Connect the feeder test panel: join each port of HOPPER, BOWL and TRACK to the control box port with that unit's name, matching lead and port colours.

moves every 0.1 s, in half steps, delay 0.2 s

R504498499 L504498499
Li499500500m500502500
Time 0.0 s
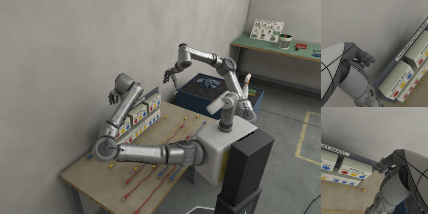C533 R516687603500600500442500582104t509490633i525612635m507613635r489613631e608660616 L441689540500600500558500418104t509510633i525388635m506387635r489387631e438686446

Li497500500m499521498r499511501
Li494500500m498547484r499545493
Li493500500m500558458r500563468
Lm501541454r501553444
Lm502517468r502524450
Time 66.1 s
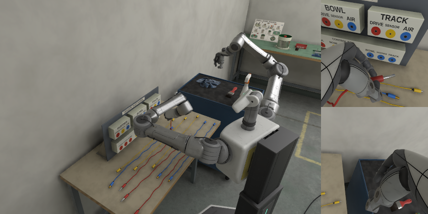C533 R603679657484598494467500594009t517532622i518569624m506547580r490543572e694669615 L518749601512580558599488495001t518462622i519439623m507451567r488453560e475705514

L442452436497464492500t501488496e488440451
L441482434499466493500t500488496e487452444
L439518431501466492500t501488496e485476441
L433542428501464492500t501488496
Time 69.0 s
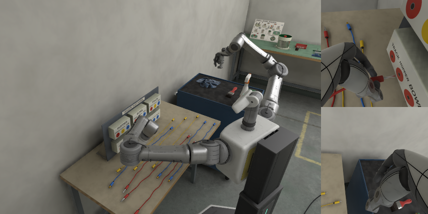C533 R603678657484599494467500594009t517532622i518569624m506547580r490543572e694670616 L453775547469578553550466580002t517463622i519438624m507451567r488453560e463705462

L494496505501496502500t500494498
L492496506501498502500t500495498
L494498505t500495498e500498513
L496498501t500495498
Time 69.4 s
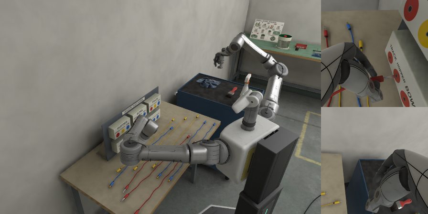C533 R603679657484599494467500594009t517532622i518569624m506547580r490543572e694670616 L452774548466577553548466581002t518463622i519438624m507451567r488453560e463706464

L497498500t500494499
Lt500495499
L502498499t500495498
Lt500494498
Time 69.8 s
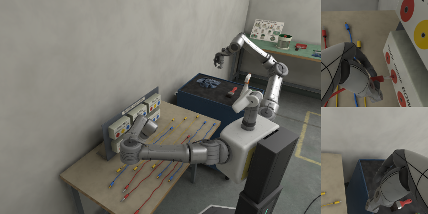C533 R603679657484599494467500594009t517532622i518569624m506547580r490543572e694669615 L451774549466577554548465581002t517463622i519438624m507451567r488453560e463705464

Lt500494498
Lt500495498
L502498499t499495498
L503498500t499495498
Lt499494498
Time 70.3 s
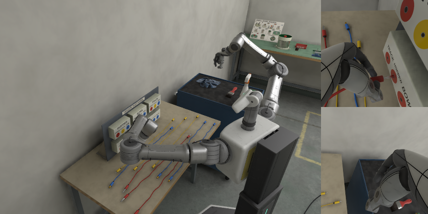C533 R603679657484599494467500594009t517532622i518569624m506547580r490543572e694669615 L451774549466577554548465581002t517463622i519438624m507451567r488453560e463705464

Lt499494498
Lt499495498
Lt499495498
L499498498t500490497i502510495m500500502r500501501
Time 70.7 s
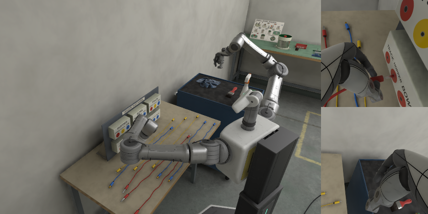C533 R603679657484599494467500594009t517532622i518569624m506547580r490543572e694669615 L451774549466577554548466581002t518463622i519438624m507451567r488453560e463705465

L496498501t500484495i503515492
L491498505t500483494i503517491m500500501
L486498511t501484494m500500499
L481500512t501482492i502519489r500499499
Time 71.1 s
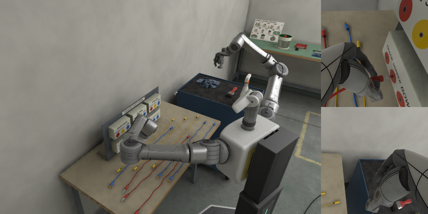C533 R603678657484599495467500594009t517532622i518569624m506547580r490543572e694669615 L450774550466577554548466581001t518462622i520438624m507451569r488454561e463705465

L483500514t501479490i500522486
L483500514t502475488i502525484
L480500513t503472486i505527482
L480500513t503469484i506530479
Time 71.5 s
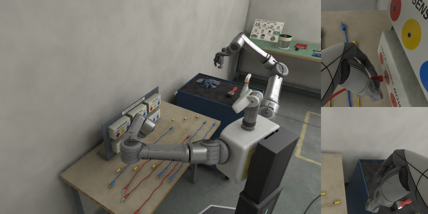C533 R603678657484599495467500594009t517532622i518569624m506547580r490543572e694669616 L447774552466577553548466581000t518461621i520439623m507451568r488453560e463706466

L484500512t504466481i507532476
L489500509t504465481
L492498506t504466481
Lt504466481i507532475
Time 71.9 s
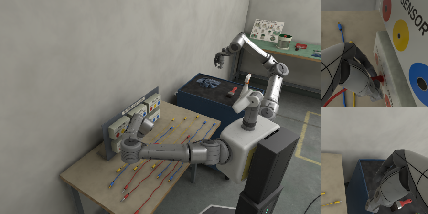C533 R603678657484599495467500594009t517532622i518569624m506547580r490543572e694669616 L445774553466577553548466581000t518461622i519439623m507451568r488453560e463706467

L495498504t504466481
Lt504466481
Lt504466481
Lt504467481
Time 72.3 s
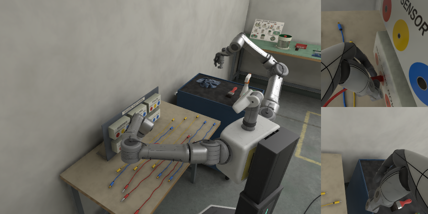C533 R603678657484599494467500594009t517532622i518569624m506547580r490543572e694669616 L445774553466577554548466580000t518460622i519438623m507451568r488453560e463706467

Lt504467481
Lt504467481
L497498502t502482492i504519489
L501496502t500499500i500501500
L506492501t500501500i500499500
L507490499
L512484496500502500500t500501500i501500499
